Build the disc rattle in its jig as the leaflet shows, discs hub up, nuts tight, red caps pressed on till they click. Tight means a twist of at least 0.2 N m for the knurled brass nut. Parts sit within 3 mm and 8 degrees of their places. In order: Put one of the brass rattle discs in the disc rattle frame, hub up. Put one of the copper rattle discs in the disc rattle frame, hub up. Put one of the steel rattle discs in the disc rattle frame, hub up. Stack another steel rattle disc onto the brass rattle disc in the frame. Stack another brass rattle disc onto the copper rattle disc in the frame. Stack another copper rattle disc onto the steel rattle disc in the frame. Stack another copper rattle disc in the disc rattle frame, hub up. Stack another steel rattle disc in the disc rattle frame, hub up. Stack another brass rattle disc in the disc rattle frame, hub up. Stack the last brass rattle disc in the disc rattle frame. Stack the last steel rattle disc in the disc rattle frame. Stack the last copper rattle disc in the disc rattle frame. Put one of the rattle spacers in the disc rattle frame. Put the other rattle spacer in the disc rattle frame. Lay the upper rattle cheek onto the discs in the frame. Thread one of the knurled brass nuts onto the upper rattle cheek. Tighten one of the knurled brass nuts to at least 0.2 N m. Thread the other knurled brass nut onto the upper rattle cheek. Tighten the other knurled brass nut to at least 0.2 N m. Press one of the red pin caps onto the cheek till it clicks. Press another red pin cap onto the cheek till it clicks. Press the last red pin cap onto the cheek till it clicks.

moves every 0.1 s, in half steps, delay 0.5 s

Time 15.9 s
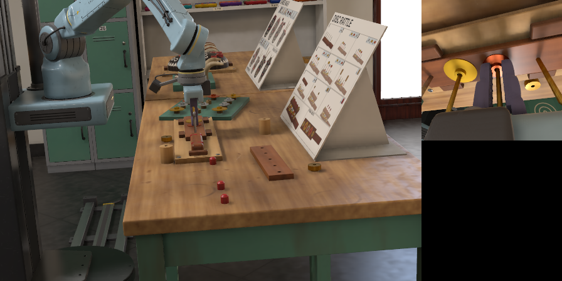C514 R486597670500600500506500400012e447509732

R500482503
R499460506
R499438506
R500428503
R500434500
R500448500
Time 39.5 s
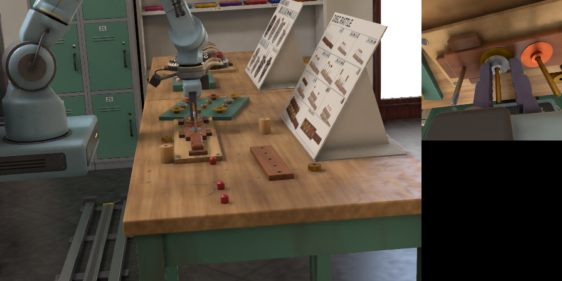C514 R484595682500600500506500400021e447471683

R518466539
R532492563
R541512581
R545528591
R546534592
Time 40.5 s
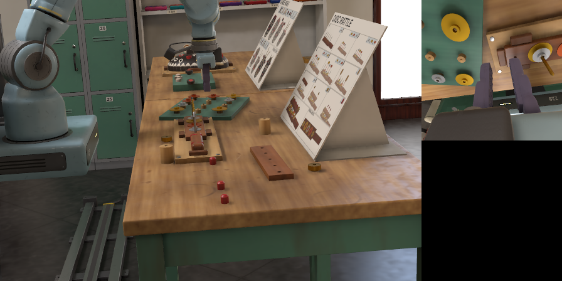C514 R496583706500600500506500400021e442472697

hold
R499500498
hold
hold
hold
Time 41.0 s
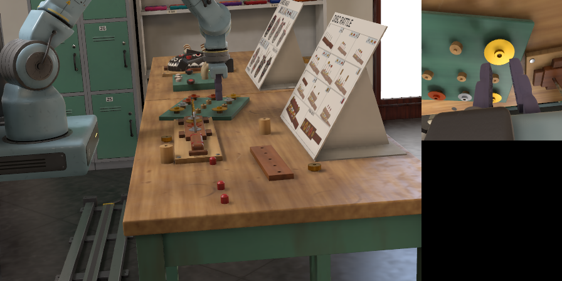C514 R501591717500600500506500400021e448479704

R499508498
R499518498
R499522498
R499520498500500500496
R500516497
R501510494
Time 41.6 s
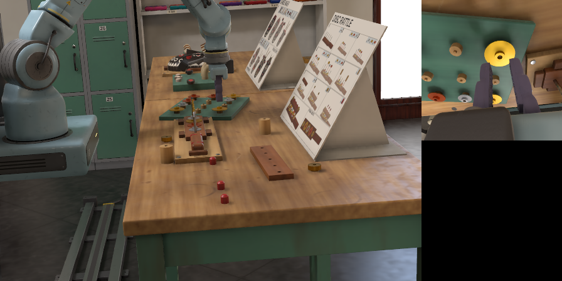C514 R501592717500600500506500400021e448480704

hold
hold
R500500500500500500483
hold
hold
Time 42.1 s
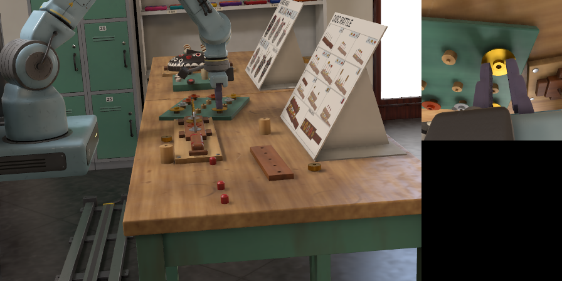C514 R501597716500600500506500400017e451482704

hold
hold
hold
R499482498
R496462491
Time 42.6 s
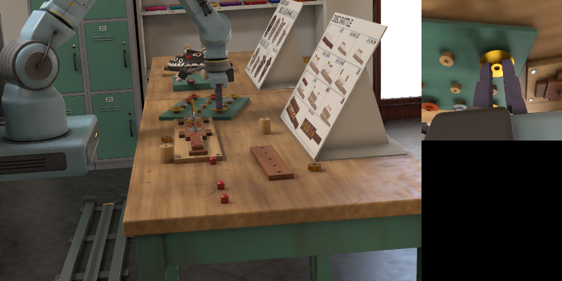C514 R501597715500600500506500400012e451482704

R486448463
R476448436
R469454409
R465460395
R462466387
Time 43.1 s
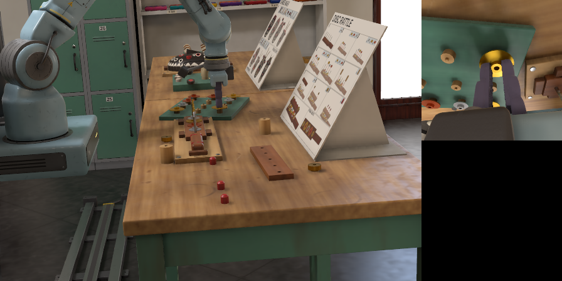C514 R500593715500600500506500400012e449479703

R461474390
R463484396
R468492410e481484460
R477506440
R488518469
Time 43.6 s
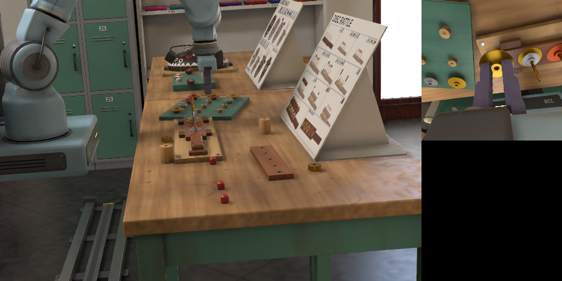C514 R493582694500600500506500400012e441469690

R496516488
hold
hold
R503506500
R503512500
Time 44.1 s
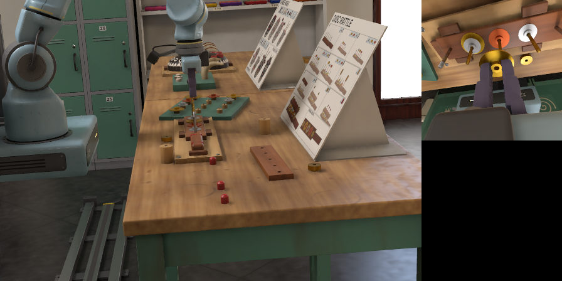C514 R485580671500600500506500400012e437464677

R502512499
R499510498
R500506500
hold
hold
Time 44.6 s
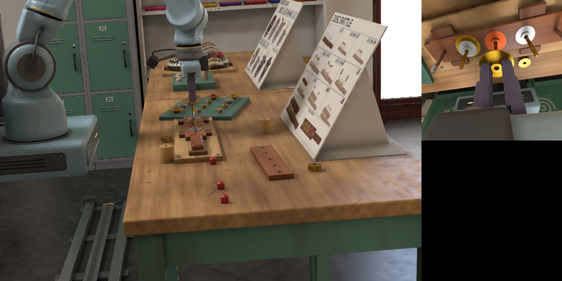C514 R485582670500600500506500400012e438464677

R500500500
R500506500
R500528500
R500552500
R500552500
R500538500
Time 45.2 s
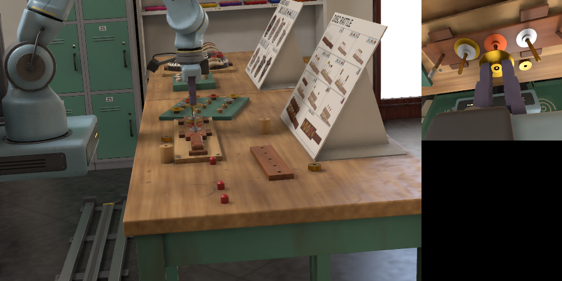C514 R485584670500600500506500400012e440465677

R500518500
hold
hold
R500500500500500500510
R500500500500500500509
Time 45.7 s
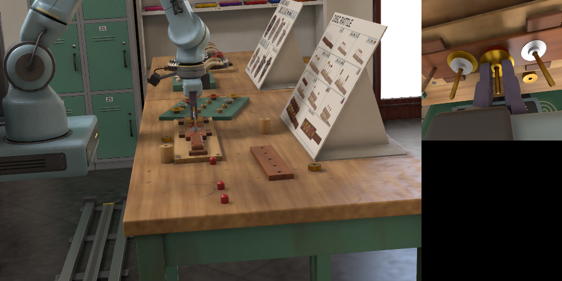C514 R485593670500600500506500400012e447470677

hold
hold
hold
hold
R500476503
R499450506
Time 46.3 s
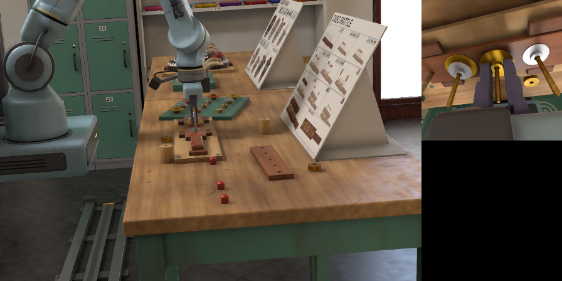C514 R485595670500600500506500400021e449471677

R499434508
R500434514
R497446534
R495462558
R494484585
R494498605
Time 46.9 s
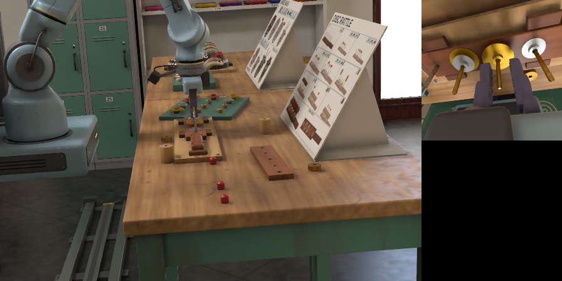C514 R485588671500600500506500400021e441466678

R492510616
R492516616
R491520615
R492520613e497524568
R492520613
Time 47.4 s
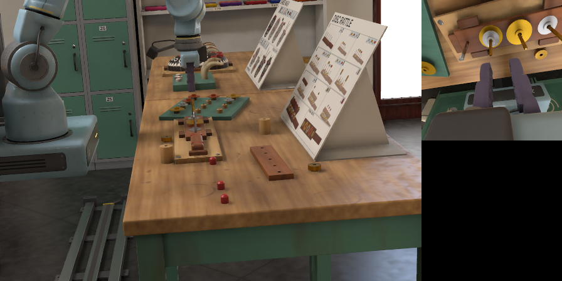C514 R484577686500600500506500400021e432463685

R491520615
R492520616
R492520613
R493522603
R494522588
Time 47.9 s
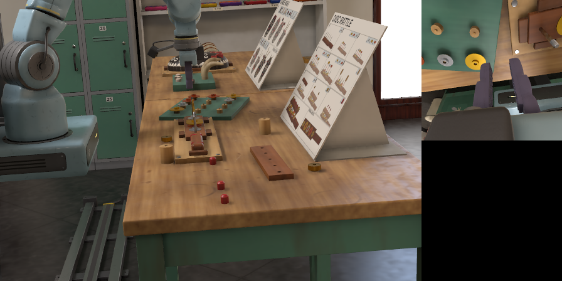C514 R481582717500600500506500400021e432469703

R495526558
R497526527
R499516508
R501506502
hold
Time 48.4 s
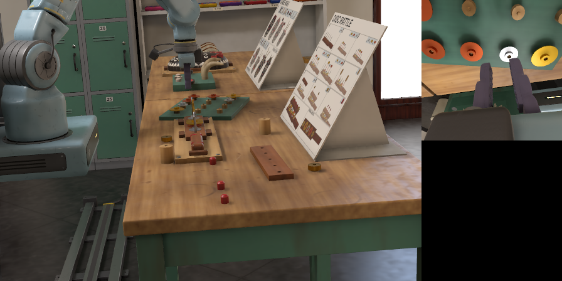C514 R479587747500600500506500400021e431478719

hold
hold
hold
hold
R499498498
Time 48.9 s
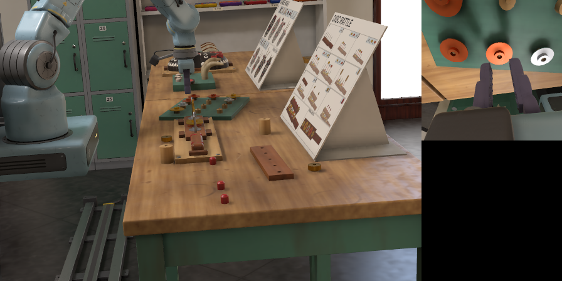C514 R479592753500600500506500400021e432481722

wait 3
R500510500
R500518500
R500522500
R500520500500500500496
R500516497
R499510496
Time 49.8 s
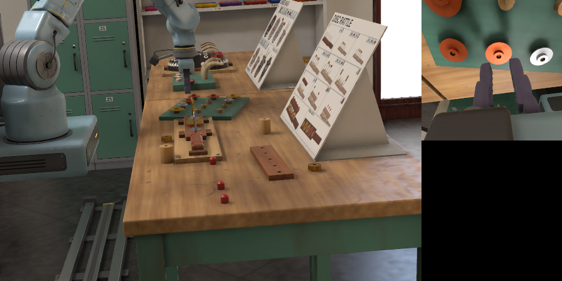C514 R479592753500600500506500400021e432481722

hold
hold
hold
R500500500500500500483
hold
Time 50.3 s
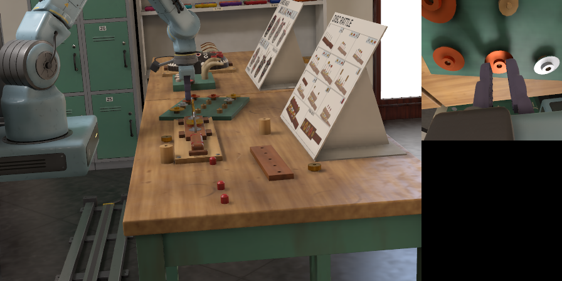C514 R479597752500600500506500400017e434483724

hold
hold
hold
hold
hold
hold
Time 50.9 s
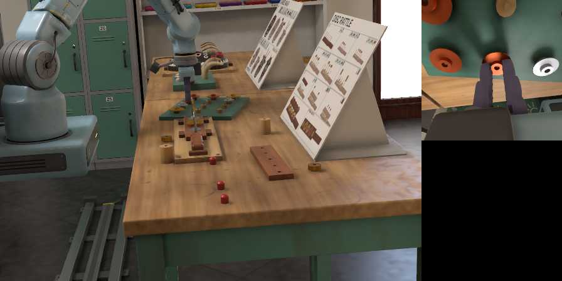C514 R478597752500600500506500400013e434483724

R502480496
R502460486
R503452456
R504456423
R506464395
R509474381
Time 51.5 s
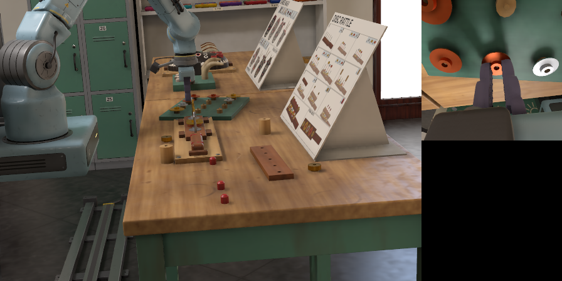C514 R479595752500600500506500400012e433483723

R510480373
R510482373
R509484371
R507484372
R508484374e501480440
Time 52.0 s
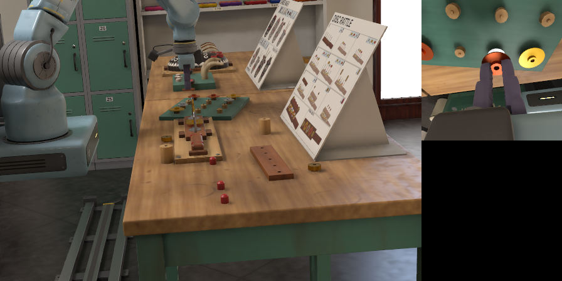C514 R480585733500600500506500400012e432474712

R510484373
R510486373
R509486375
R508494384
R506502398
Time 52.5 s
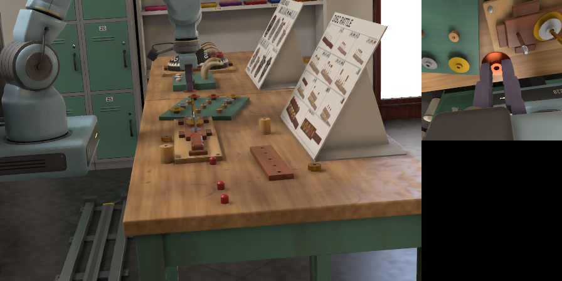C514 R483580695500600500506500400012e433464689

R505514428
R503522463
R502518486
hold
hold
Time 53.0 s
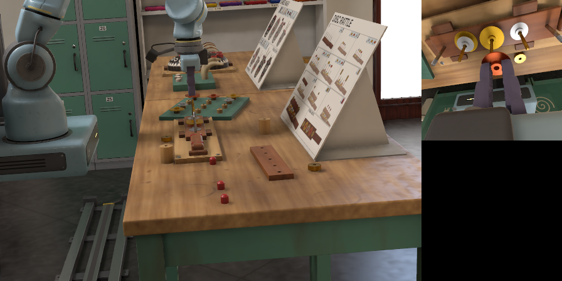C514 R485578663500600500506500400012e436463673

hold
hold
hold
R500506500
R500510500
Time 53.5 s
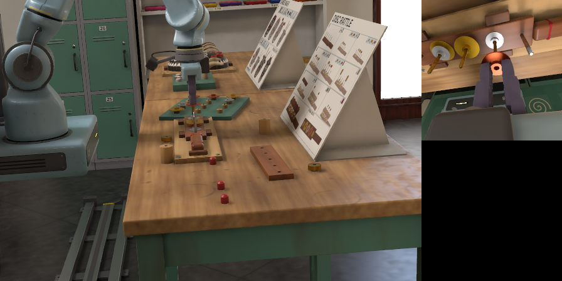C514 R485581658500600500506500400012e439464671

R498512501
R498512501
hold
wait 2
R500528500
R500554500
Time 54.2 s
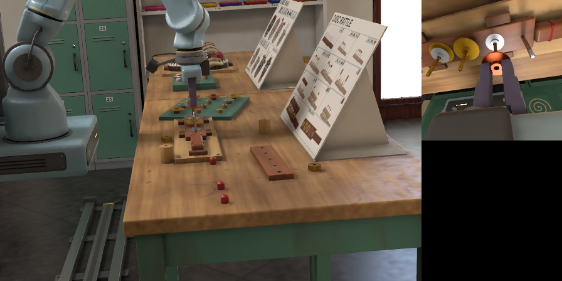C514 R485583658500600500506500400012e441465671

R502556499
R500536500
R500518500
R500506500
hold
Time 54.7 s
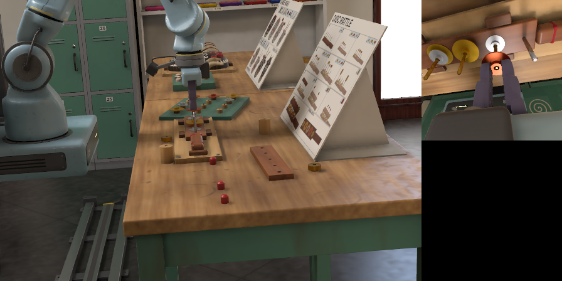C514 R485586658500600500506500400012e443466670

hold
R500500500500500500510
R500500500500500500509
hold
hold
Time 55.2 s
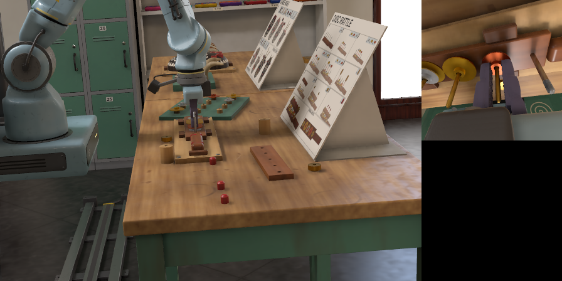C514 R485595658500600500506500400012e450471669

hold
hold
R500472503
R500444507
R499430513
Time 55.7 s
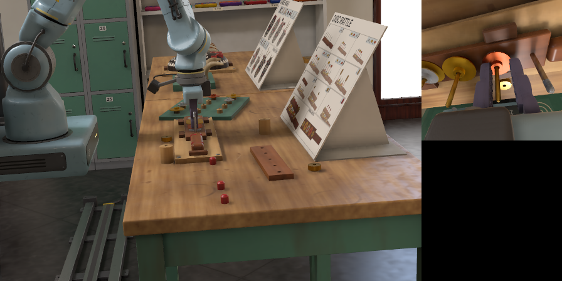C514 R485595658500600500506500400021e450471669

R501432519
R504444544
R508462573
R511486602500498500500
R513502618
R513512626e505518570
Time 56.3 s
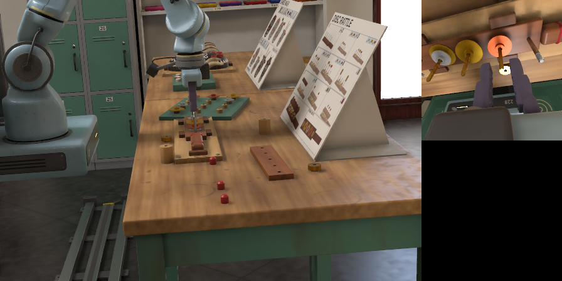C514 R486581661500600500506500400021e439464672

R515514624
R514516623
R515516624
R513516626
R513516626
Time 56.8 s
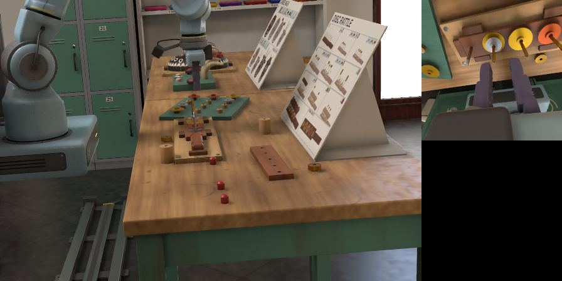C514 R488578688500600500507500400021e435464685

R515516624
R515516624
R512516624
R512518624
R512520614
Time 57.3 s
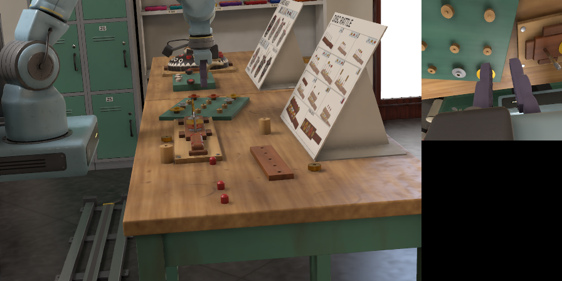C514 R492582721500600500507500400021e438472704

R511520598
R508524566
R504528534
R504518509
R501506502
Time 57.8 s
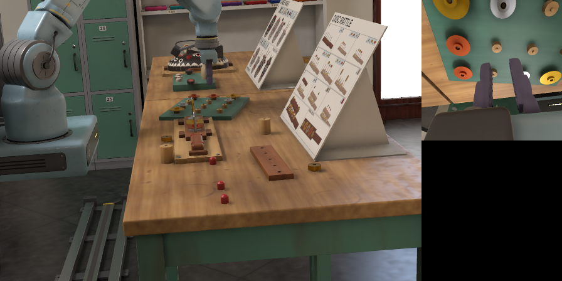C514 R495586755500600500507500400021e440486722

hold
hold
R502508499
R502518496
R502524496
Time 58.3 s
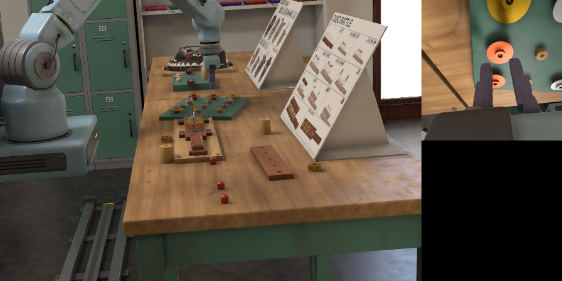C514 R496591764500600500507500400021e441492728

R502522496500500500496
R500516497
R501510494
R500504497
hold
R500500500500500500491
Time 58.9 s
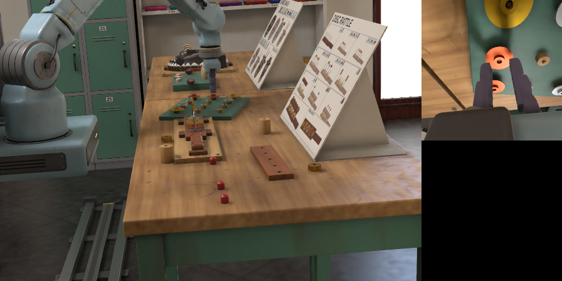C514 R497595764500600500507500400021e442494728

R500500500500500500491
R500500500500500500487
hold
hold
hold
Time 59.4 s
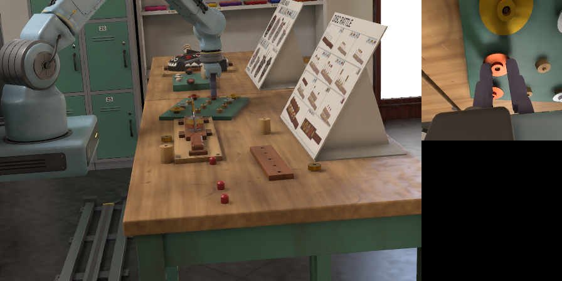C514 R497597763500600500507500400017e443495728

R498488494
R495474479
R491468445e485458472
R487468413
R484470391
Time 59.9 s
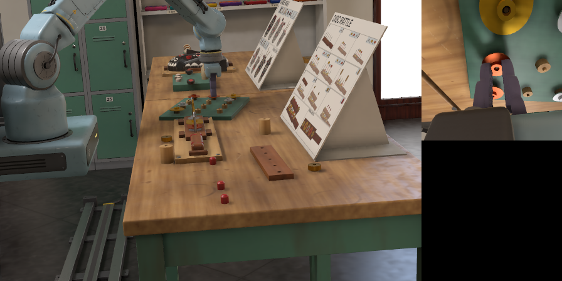C514 R497597763500600500507500400012e443495728

R481472381
R479474377
R479472375
R479472375
R481474376
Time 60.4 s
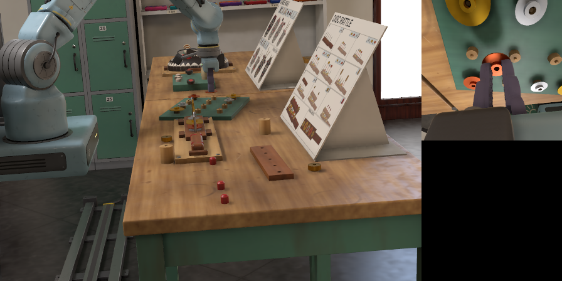C514 R495590749500600500507500400012e440483718

R481474376
R479476375
R479482385
R482492400
R490508431
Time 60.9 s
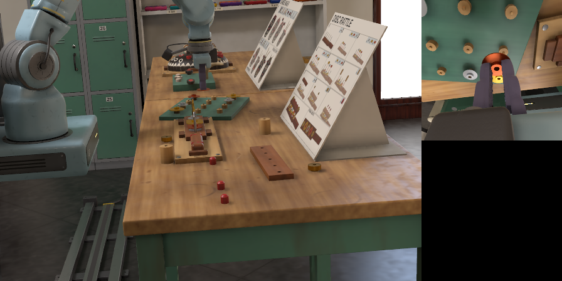C514 R489583715500600500507500400012e437469698

R494520465
R498516487
hold
R500500500
hold
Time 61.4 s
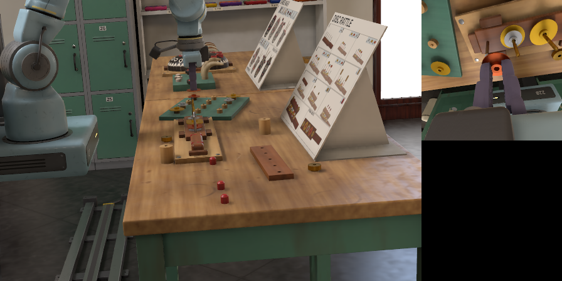C514 R484578685500600500507500400012e434463682

hold
hold
R500506500
R500512500
R501514502
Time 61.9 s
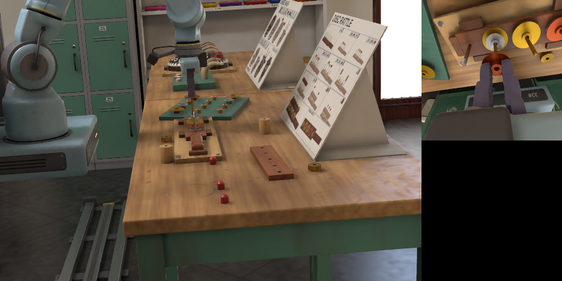C514 R484581682500600500507500400012e436464682

R500510500
R502506499
hold
hold
hold
R500524500
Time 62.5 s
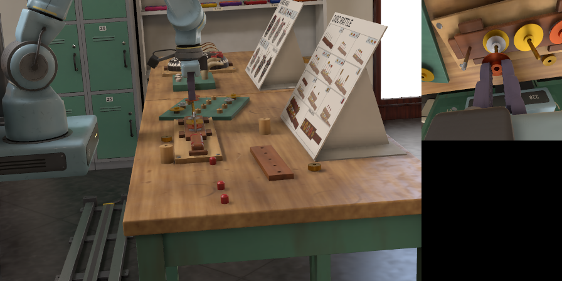C514 R484583682500600500507500400012e437465682

R500546500
R500546500
R500530500
R500514500
R500506500
hold
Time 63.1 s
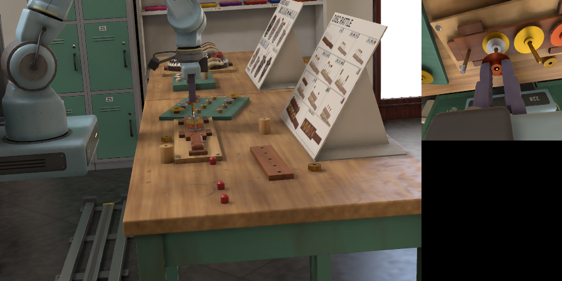C514 R484587682500600500507500400012e442468683

hold
R500500500500500500510
R500500500500500500509
hold
hold
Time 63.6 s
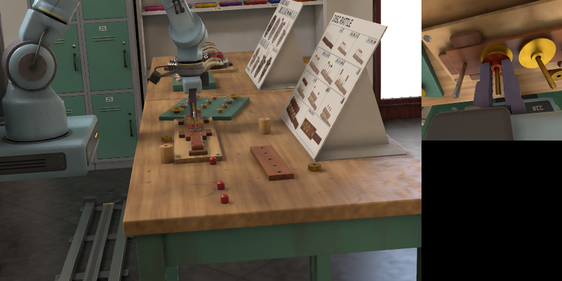C514 R484593682500600500507500400012e446470683

hold
hold
R500476503
R497452507
R498438511
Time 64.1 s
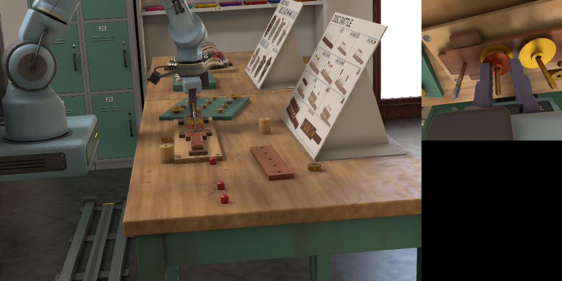C514 R484593682500600500507500400021e446470683

R498440518e449474507
R495454538e456482517
R490472561
R487494585
R484510602
R483520610
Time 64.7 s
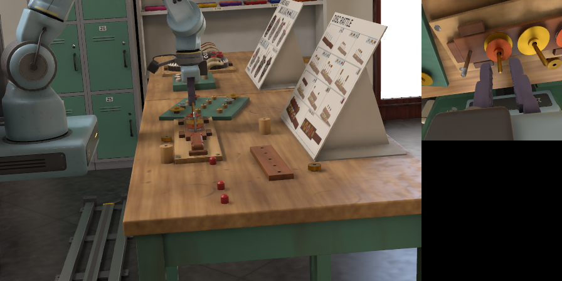C514 R484585683500600500507500400021e438466683

R483524610
R483528610
R482528609
R484528598
R486528581
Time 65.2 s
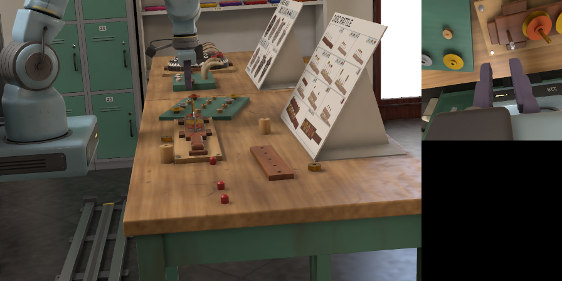C514 R481579705500600500507500400021e431465695

R493530552
R496528525
R499516508
hold
R500500500
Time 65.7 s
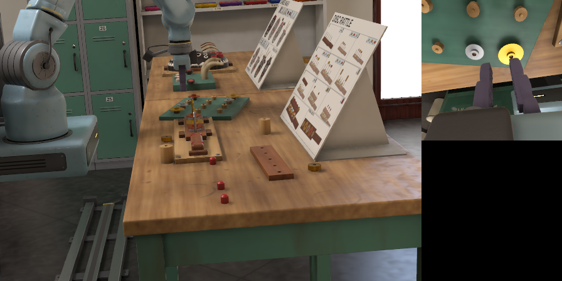C514 R476586731500600500507500400021e430471709

hold
R500502500
R502510499
R500518497
R500522497
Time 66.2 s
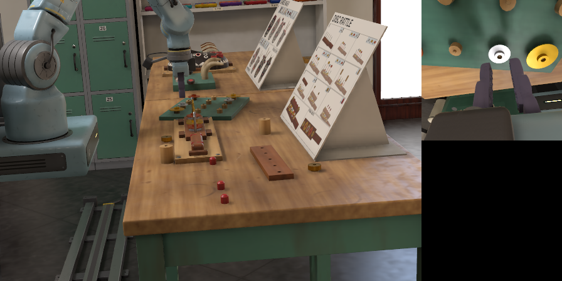C514 R475591738500600500507500400021e432475714

R500520500500500500496
R500516497
R501510494
hold
R499502498
R499502498500500500491
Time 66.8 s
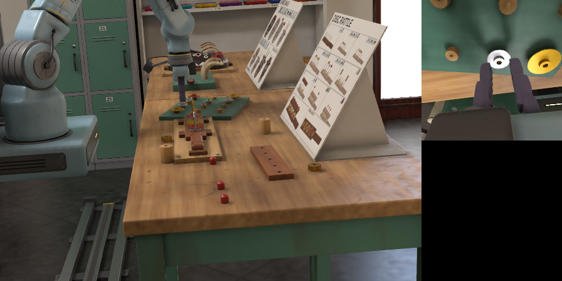C514 R475595738500600500507500400021e434477715

R499502498500500500491
R500502500500500500487
hold
hold
hold
